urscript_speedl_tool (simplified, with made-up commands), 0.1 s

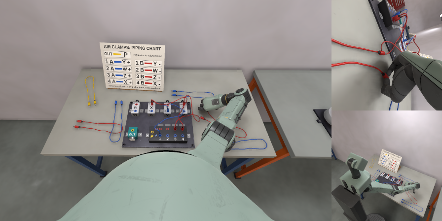R 263 808 568, -6 87 49, -99 1 -14, 0, tips 22 42 127, 24 69 130, 8 52 83, -13 49 74. Base. Head 0 56. Camera 810, 0 83 56, 100 0 0

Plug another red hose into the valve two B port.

speedl(in_tool([-0.030, -0.002, -0.059, 0.00, 0.00, 0.00]), a=5)
rq_move(255)
set_thumb([0.004, -0.026, 0.022])
set_index([-0.003, 0.028, 0.017])
set_middle([0.000, -0.001, -0.014])
set_ring([0.000, 0.010, -0.009])
set_base([0.000, 0.000, 0.00])
set_head([0.00, 0.00])
